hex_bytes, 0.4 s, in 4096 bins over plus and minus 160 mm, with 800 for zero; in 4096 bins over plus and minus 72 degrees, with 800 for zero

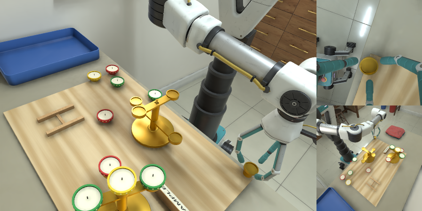R 324 517 357, 0 100 1, -86 0 -51, 50, tips 0 -32 200, 27 16 199, -27 16 199. Base. Camera 572, 7 67 74, 99 -11 0

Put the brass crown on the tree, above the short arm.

7FF80786C800800800C9180085D8007B37D78008497D27FF800800800
